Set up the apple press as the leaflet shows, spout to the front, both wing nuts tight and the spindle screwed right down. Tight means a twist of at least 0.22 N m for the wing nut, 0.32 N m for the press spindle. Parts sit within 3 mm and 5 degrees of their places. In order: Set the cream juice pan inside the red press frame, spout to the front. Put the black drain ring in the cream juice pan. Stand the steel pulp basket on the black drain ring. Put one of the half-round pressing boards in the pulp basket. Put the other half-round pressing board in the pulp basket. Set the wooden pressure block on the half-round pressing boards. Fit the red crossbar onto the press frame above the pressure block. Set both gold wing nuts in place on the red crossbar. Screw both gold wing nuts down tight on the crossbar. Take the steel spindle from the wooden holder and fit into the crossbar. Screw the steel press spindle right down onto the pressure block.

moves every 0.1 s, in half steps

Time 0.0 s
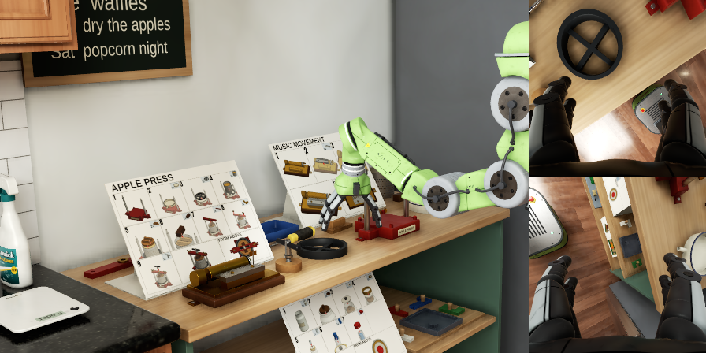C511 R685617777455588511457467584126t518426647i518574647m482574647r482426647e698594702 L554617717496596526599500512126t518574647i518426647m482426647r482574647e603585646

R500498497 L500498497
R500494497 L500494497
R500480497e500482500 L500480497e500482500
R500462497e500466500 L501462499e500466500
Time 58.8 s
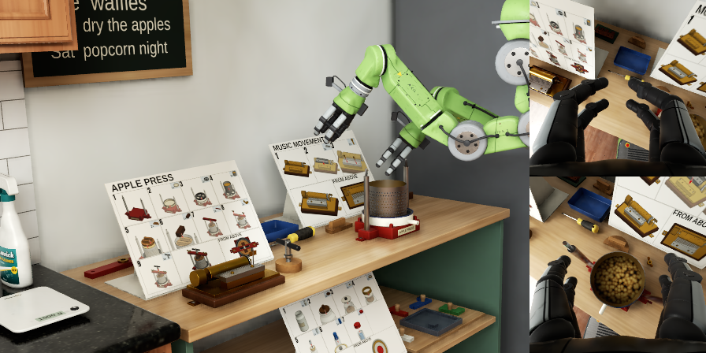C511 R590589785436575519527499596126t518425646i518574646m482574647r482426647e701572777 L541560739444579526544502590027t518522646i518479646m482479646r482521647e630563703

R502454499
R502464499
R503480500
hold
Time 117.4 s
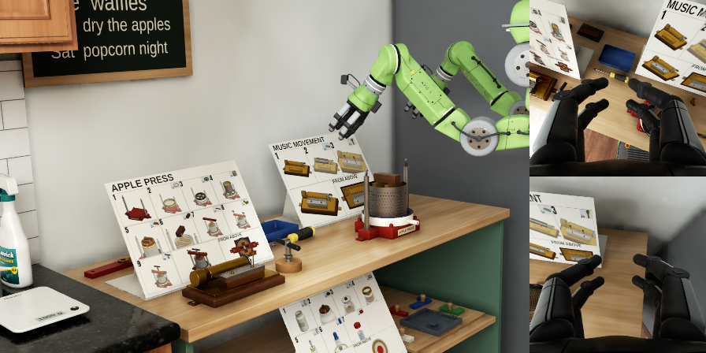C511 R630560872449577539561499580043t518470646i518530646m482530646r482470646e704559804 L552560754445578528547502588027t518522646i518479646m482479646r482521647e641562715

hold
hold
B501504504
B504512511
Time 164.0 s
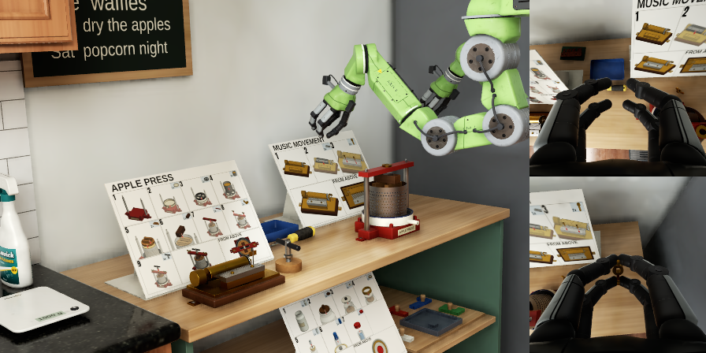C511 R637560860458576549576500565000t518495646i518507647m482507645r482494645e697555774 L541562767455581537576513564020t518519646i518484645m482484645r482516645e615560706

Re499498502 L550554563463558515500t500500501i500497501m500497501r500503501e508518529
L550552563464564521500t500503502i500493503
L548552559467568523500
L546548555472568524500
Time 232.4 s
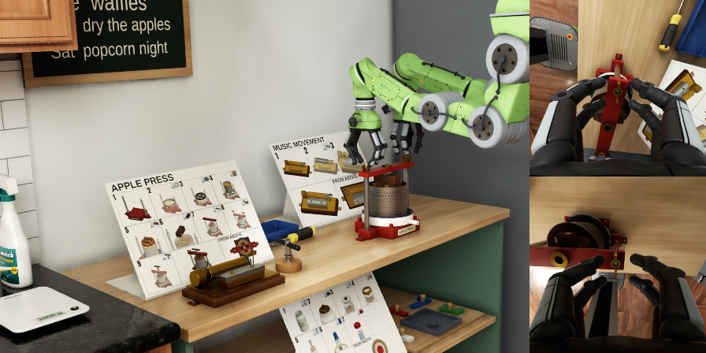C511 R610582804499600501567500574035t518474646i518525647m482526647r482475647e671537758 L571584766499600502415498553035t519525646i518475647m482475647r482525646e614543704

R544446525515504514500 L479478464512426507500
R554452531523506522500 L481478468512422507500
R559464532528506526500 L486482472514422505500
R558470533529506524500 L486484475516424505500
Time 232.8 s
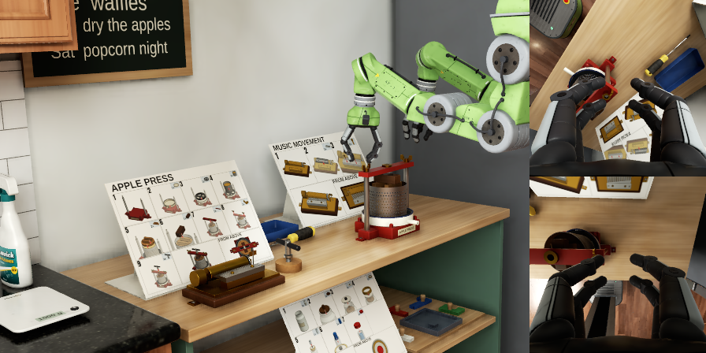C511 R619573810483597518569499572035t518474646i518525647m482526647r482475647e682541754 L567580760491599509400491500035t519525646i518475647m482475647r482525646e616544697

R560472537529508524500 L485486476519424504500
R564470541528508526500 L486486479522424501500
R575468546526510525500 L487488478523424500500
R582468551526510525500 L487486478524424498500
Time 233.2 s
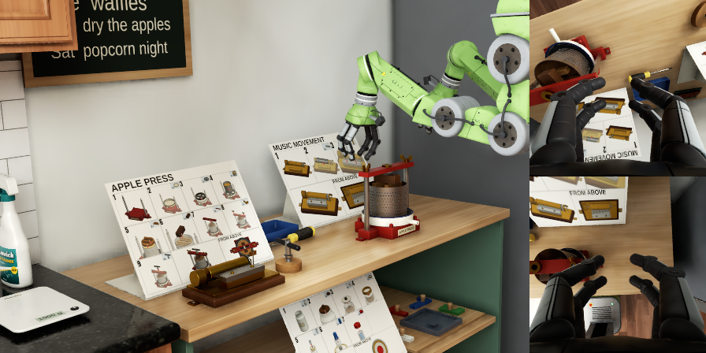C511 R631567819470589535573498568035t518474646i518525647m482526647r482475647e695551748 L564577757484597516412493453035t519525646i518475647m482475647r482525646e618545690

R575470546523508522500 L488486479524426498500
R561476538517506518500 L490486480524426495500
R547480530513504512500 L489488482525426494500
R535484524510502507500 L487488480527426490500
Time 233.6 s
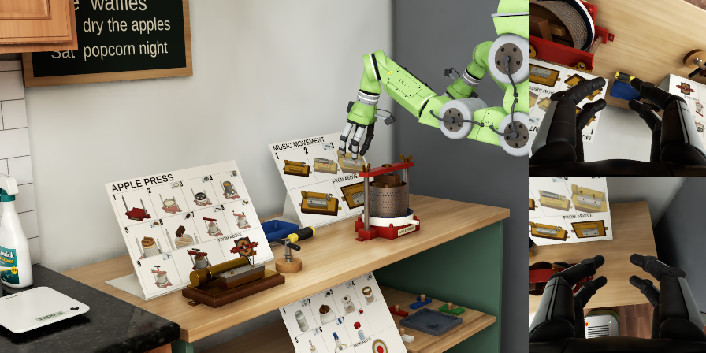C511 R644561829459578548577500564035t518474646i518525647m482526647r482475647e703556745 L561574753475594523454510412035t519525646i518475647m482475647r482525646e621546685

R520490513 L487490480528426489500
R508496503502500501500 L487490480528426489500
L489488482527428488500
L490488480528428486500
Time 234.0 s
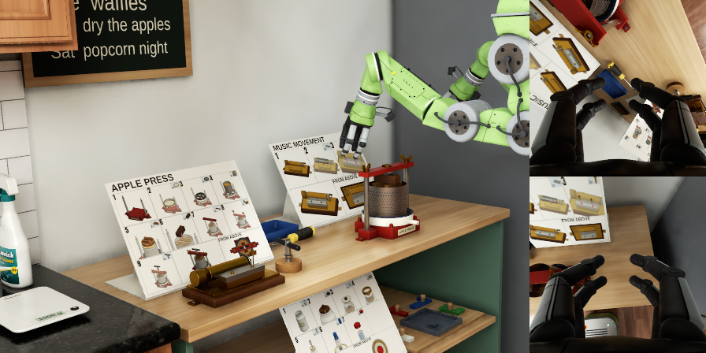C511 R646560830459577549576500564035t518474646i518525647m482526647r482475647e704557745 L558572749470591528505530405035t519525646i518475647m482475647r482525646e624547680

L490488480529428484500
L489488482530428483500
L487486480530428483500
L487488480533430482500
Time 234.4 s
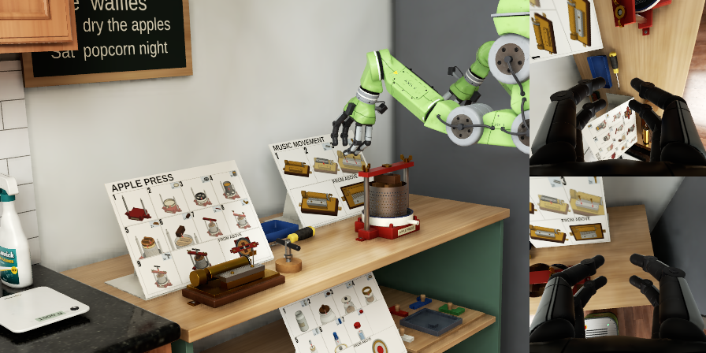C511 R646560830459577549576500564035t518474646i518525647m482526647r482475647e704557745 L555570746466589531553545428035t519525646i518475647m482475647r482525646e624549678

L488488479533432482500
L488488479533432480500
L487488480533430480500
L487488480536432479500
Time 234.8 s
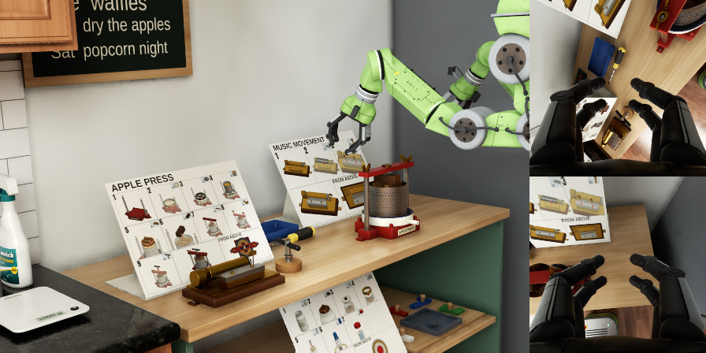C511 R646560830459577549576500564035t518474646i518525647m482526647r482475647e704557745 L552568742462586534584547474035t519525646i518475647m482475647r482525646e625551675

L487486478537432480500
L487486478538434479500
L485484476538434479500
L484484475540436477500
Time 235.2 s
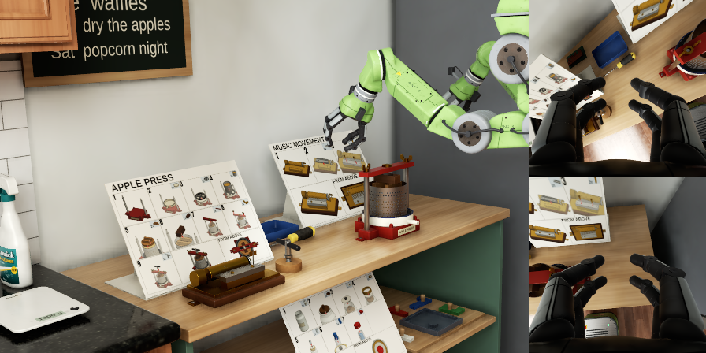C511 R646560830459577549576500564035t518474646i518525647m482526647r482475647e704557745 L549565738458582538590533528035t519525646i518475647m482475647r482525646e626553672

L482482474541436478500
L482484471541438478500
L482482471538444479500
L483482472532454481500
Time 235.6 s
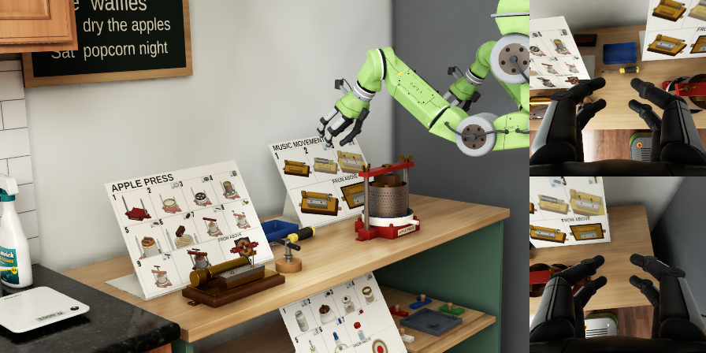C511 R646560830459577549576500564035t518474646i518525647m482526647r482475647e704557745 L545562733454578542575510565035t519525646i518475647m482475647r482525646e627554669

L489488482520472490500
L496494492508490496500
hold
hold
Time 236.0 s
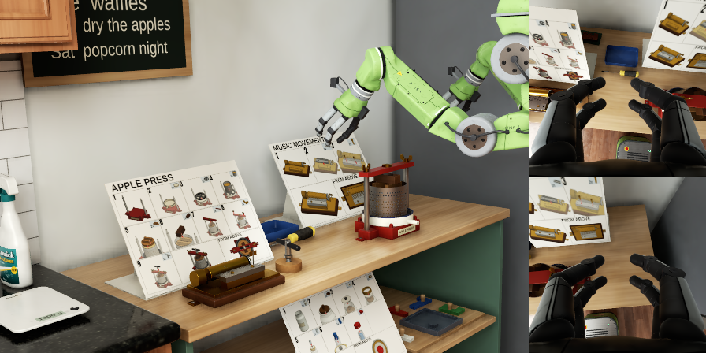C511 R646560830459577549576500564035t518474646i518525647m482526647r482475647e704557745 L543560731453577543567500574035t519525646i518475647m482475647r482525646e627554669

Re484540528 Le477544518
Le477544518
hold
hold
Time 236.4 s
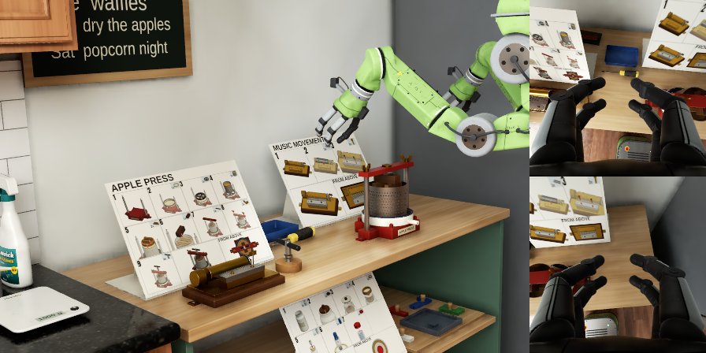C511 R646561830459577549576500564035t518474646i518525647m482526647r482475647e702562749 L543560731453577543567500574035t519525646i518475647m482475647r482525646e627554669

L501500498
hold
hold
Le475544516
hold
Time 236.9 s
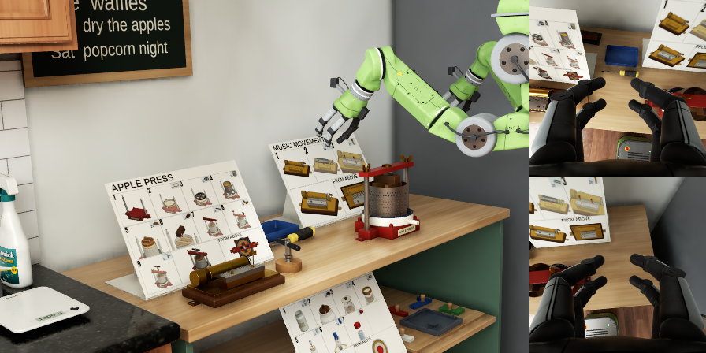C511 R646560830459577549576500564035t518474646i518525647m482526647r482475647e702562749 L543560731453577543567500574035t519525646i518475647m482475647r482525646e627555669

hold
Re499498502 L491514488497500498500i500502500m500501500r500499500e490512503
L481530478494502495500t500494499i500511497m500510498r500491498
L468548469489504492500t500498500i500502500m500502500r500498500
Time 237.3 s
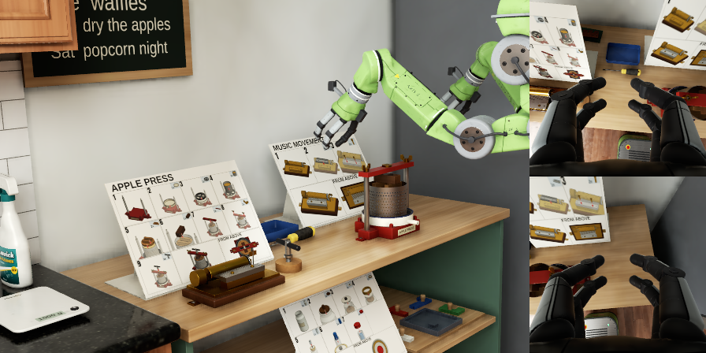C511 R646561830459577549576500564035t518474646i518525647m482526647r482475647e702562749 L541563729454579541567501574031t519524646i518477646m482476646r482524646e625556669

L460558463483506490500t500495499i500508498m500508498r500493498
L451572456477510488500t500501501i500496501m500497501r500502501
L446578452474512485500r500502501
L444580451470514483500
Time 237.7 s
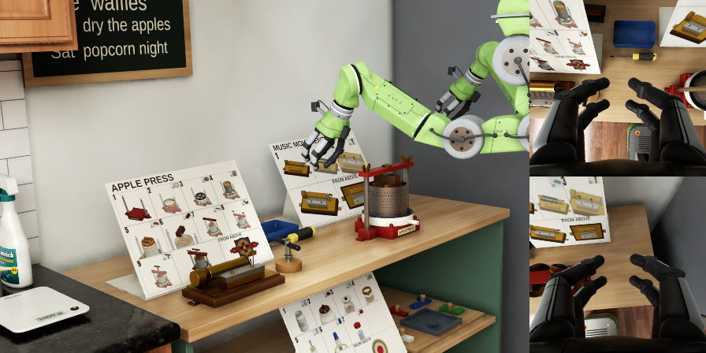C511 R646560830459577549576500564035t518474646i518525647m482526647r482475647e702562749 L532578721464588532572505569027t519522646i518479646m482479646r482521646e617555670

L448578453472514481500
L451572456471512478500
L456566459471512478500
L456562462472512477500
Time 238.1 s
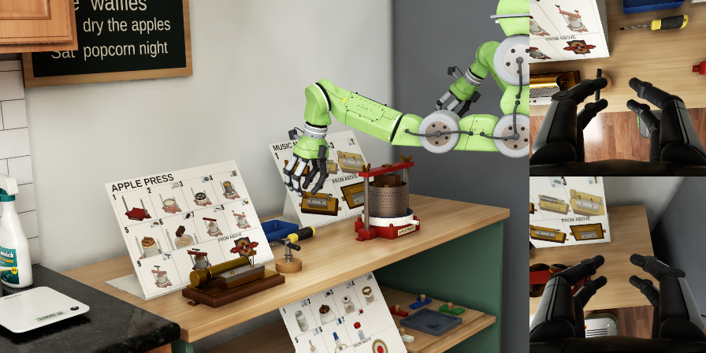C511 R646560830459577549576500564035t518474646i518525647m482526647r482475647e702562749 L522593711481597516579506560030t519523647i518477646m482477647r482522647e603551673

L459560464475510476500
L464554465481508478500
L467548468486506485500
L474540475492504491500
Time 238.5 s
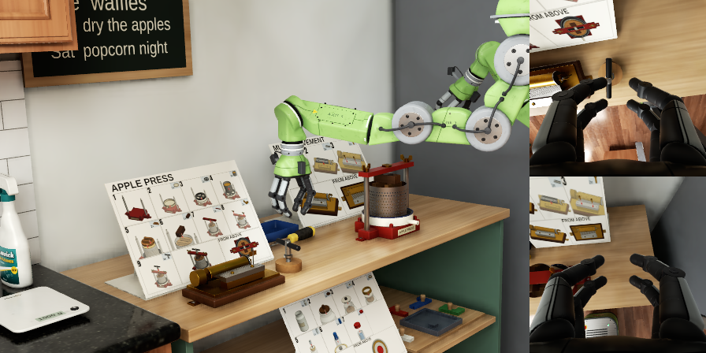C511 R646560830459577549576500564035t518474646i518525647m482526647r482475647e702562748 L515604705497600504583501555030t519523647i518477646m482477647r482522647e588546676

L480530480494504495500
L491516488
hold
hold
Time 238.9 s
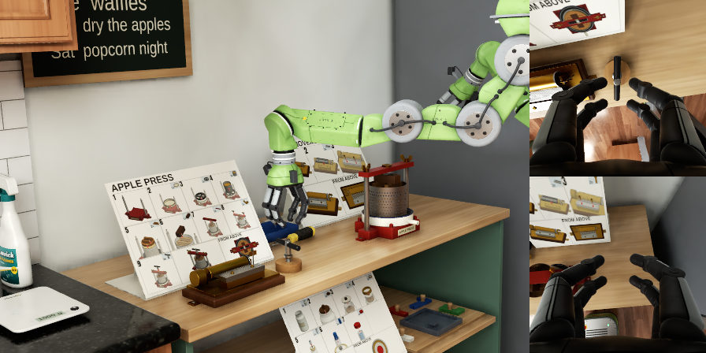C511 R646560830459577549576500564035t518474646i518525647m482526647r482475647e702562748 L511610701501600500585499553030t519523647i518477646m482477647r482522647e584545677

hold
hold
hold
hold
hold
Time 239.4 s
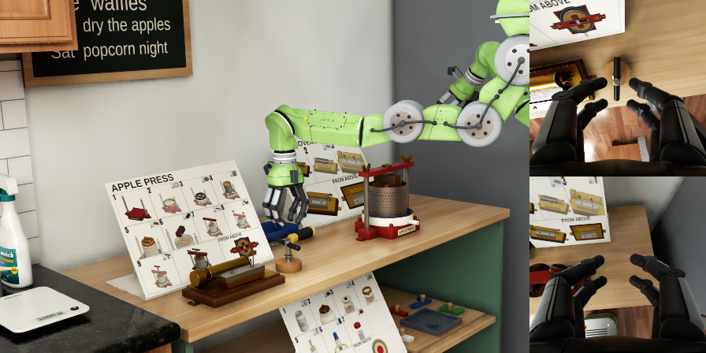C511 R646560830459577549576500564035t518474646i518525647m482526647r482475647e702562748 L511610702500600500585500553030t519523647i518477646m482477647r482522647e584546677

L503514500
L504530498
L504540495
L502538494500498503500
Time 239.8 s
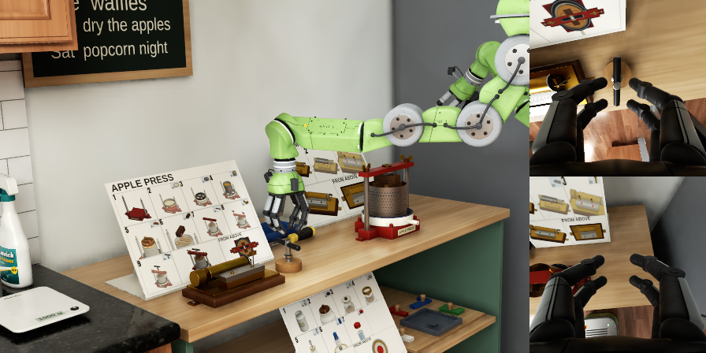C511 R646560830459577549576500564035t518474646i518525647m482526647r482475647e702562748 L511615701501600500585500553030t519523647i518477646m482477647r482522647e584548677

L502534497
L504528498
L503524500
L503524500500500500500
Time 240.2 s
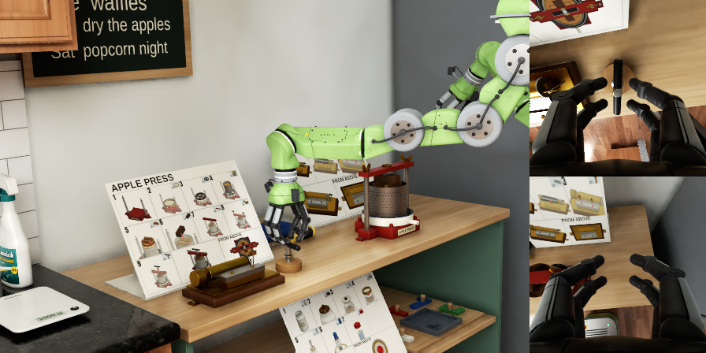C511 R646560830459577549576500564035t518474646i518525647m482526647r482475647e702562748 L511622701500600500584500554030t519523647i518477646m482477647r482522647e585551676

L503520500
L503514500
hold
L503500500
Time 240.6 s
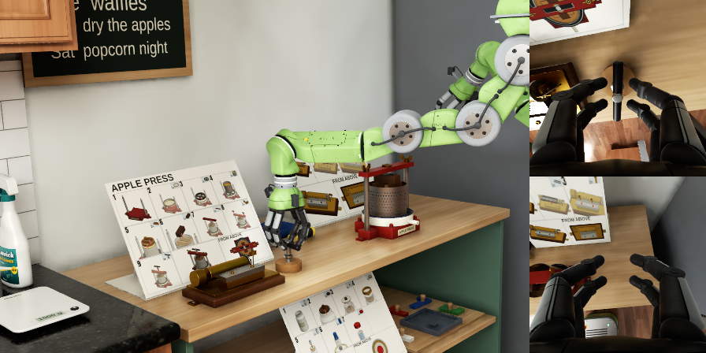C511 R646560830459577549576500564035t518474646i518525647m482526647r482475647e702562748 L511625701500600500584500554030t519523647i518477646m482477647r482522647e584552677

hold
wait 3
Lt500494500i500504500m500505500r500495500
hold
Lt500494500i500505500m500505500r500495500
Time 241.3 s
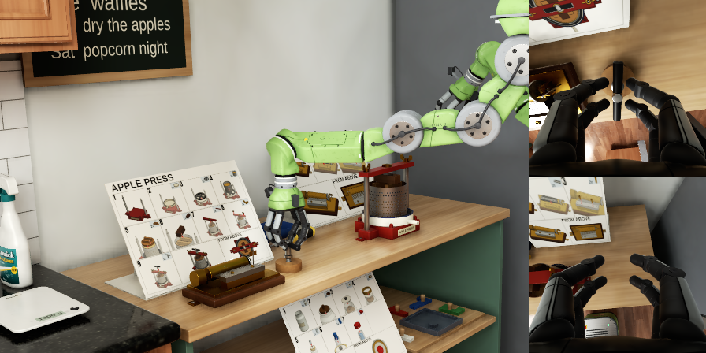C511 R646560830459577549576500564035t518474646i518525647m482526647r482475647e702562748 L511625701500600500584500554022t519518647i518480646m482481647r482519647e584552677

Lt500494500i500505500m500505500r500495500
Lt500495500i500504500m500505500r500495500
Lt500494500i500505500m500505500r500495500
Lt500494500i500505500m500505500r500495500
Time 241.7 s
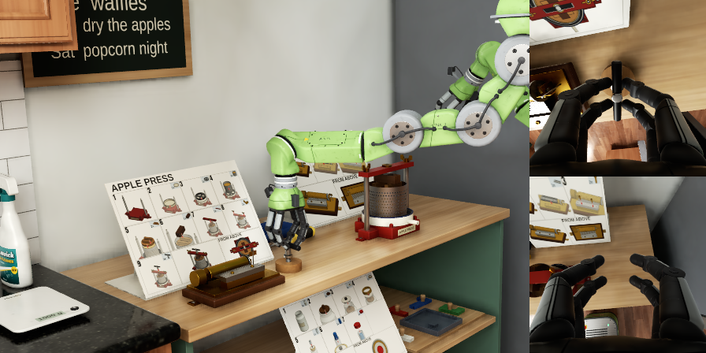C511 R646560830459577549576500564035t518474646i518525647m482526647r482475647e702562748 L511625701500600500584500554012t519513647i518484647m482485647r482514647e584552677

Lt500499500i500500501m500505500r500495500
Lt500493497i500510496m500511496r500490496
Lt500480489i500530484m500529484r500472484
Lt500468479i500544469m500543468r500458469
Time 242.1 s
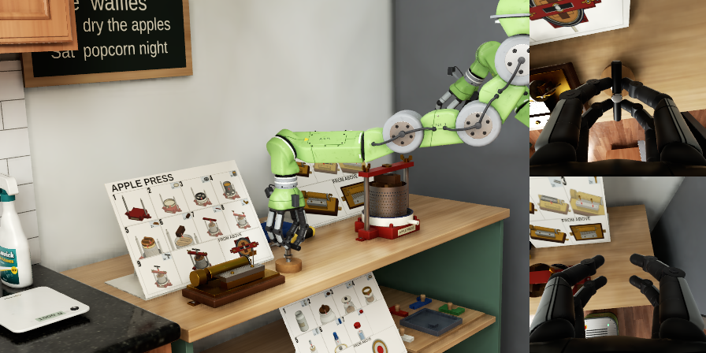C511 R646560830459577549576500564035t518474646i518525647m482526647r482475647e702562748 L511625701500600500584500554008t519510646i518486646m482487647r482511646e584552677

Lt500466477i500546466m500546464r500455465
L503492500m500545465r500456466
L503482500r500457467
L503468500t499468478
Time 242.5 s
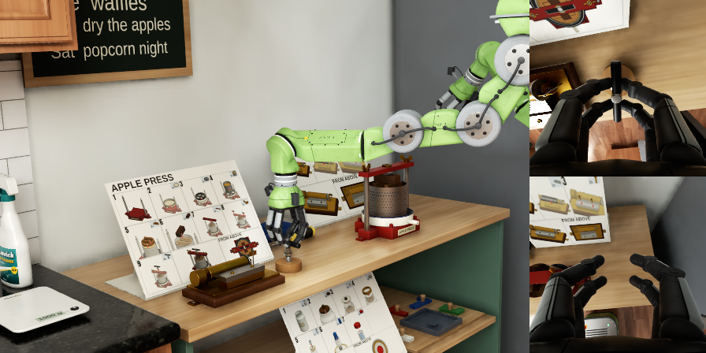C511 R646560830459577549576500564035t518474646i518525647m482526647r482475647e702562748 L511624701500600500584500554007t519509646i518486646m482488646r482511645e584551677

L503456500
L522450497
L555450494
L584448495
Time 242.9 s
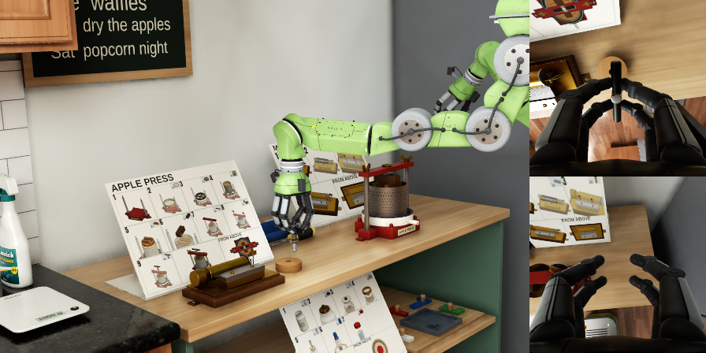C511 R645560830459577549576500564035t518474646i518525647m482526647r482475647e702562748 L515615701499600500584501554007t518509646i518486646m482488646r482511645e590550675

L599444502498502499500
L601440516498506499500
L599442532500510497500
L591444548500514497500
